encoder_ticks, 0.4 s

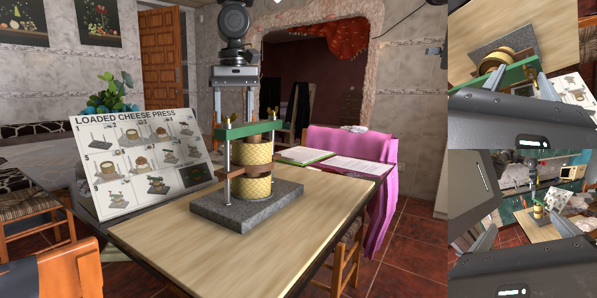R joints 42 43 -28 125 -58 39 -119, 358 -97 446, -35 93 -10, 93 36 10, 110. L joints 50 112 -70 115 -68 5 101, 209 642 267, -1 0 -100, -8 100 0, 66. Torso joints 851. Base. Camera -414 759 337, 96 -14 -23, -15 -99 -1
2525,2535,1729,3471,1389,2486,694,110,2613,3317,1255,3352,1270,2110,3199,66,851,0,0,2048

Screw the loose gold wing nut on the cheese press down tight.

2523,2536,1730,3477,1391,2484,696,110,2576,3328,1261,3322,1305,2126,3238,66,851,0,0,2048
